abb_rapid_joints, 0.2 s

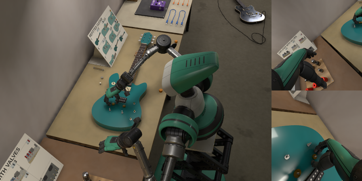R joints 124 32 -109 107 73 -52 52, 550 4 59, 1 -3 -100, 85 53 0, 29, tips 16 24 125, 23 68 125, 6 67 125, -10 41 65, -22 39 58. L joints 0 70 73 128 92 -113 20, 336 415 258, 0 0 -100, -100 0 0, 96, tips 15 12 123, 21 -106 124, 4 -106 125, -13 -107 122, -28 -104 102. Torso joints 143. Base. Camera -24 992 1400, 26 -62 -74, -93 -36 -3
T_ROB_R: MoveAbsJ [123.7,32.1,-109.2,107.2,72.6,-51.7,51.7], vmax, fine, tool0;
T_ROB_R: g_MoveTo 28.5;
T_ROB_R: Set_thumb [15.8,24.1,124.6];
T_ROB_R: Set_index [23.1,68.1,125.4];
T_ROB_R: Set_middle [6.3,67.1,125.0];
T_ROB_R: Set_ring [-9.5,40.6,64.8];
T_ROB_R: Set_little [-21.5,39.2,58.5];
T_ROB_L: MoveAbsJ [0.1,69.9,73.1,127.6,91.9,-112.6,19.8], vmax, fine, tool0;
T_ROB_L: g_MoveTo 96.0;
T_ROB_L: Set_thumb [15.0,12.0,123.1];
T_ROB_L: Set_index [21.1,-105.7,124.2];
T_ROB_L: Set_middle [4.0,-106.2,125.3];
T_ROB_L: Set_ring [-12.5,-106.9,121.5];
T_ROB_L: Set_little [-28.2,-104.4,102.2];
Set_torso [142.9];
Set_base [0.0,0.0,0.0];

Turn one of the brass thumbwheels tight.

T_ROB_R: MoveAbsJ [119.0,35.0,-105.8,101.6,90.9,-44.6,12.9], vmax, fine, tool0;
T_ROB_R: g_MoveTo 24.9;
T_ROB_R: Set_thumb [14.8,26.1,124.5];
T_ROB_R: Set_index [24.1,68.1,125.4];
T_ROB_R: Set_middle [6.3,68.1,125.0];
T_ROB_R: Set_ring [-9.6,40.7,64.8];
T_ROB_R: Set_little [-20.8,39.6,58.3];
T_ROB_L: MoveAbsJ [0.0,69.9,73.0,127.6,91.8,-112.6,19.8], vmax, fine, tool0;
Set_base [0.1,0.0,0.0];
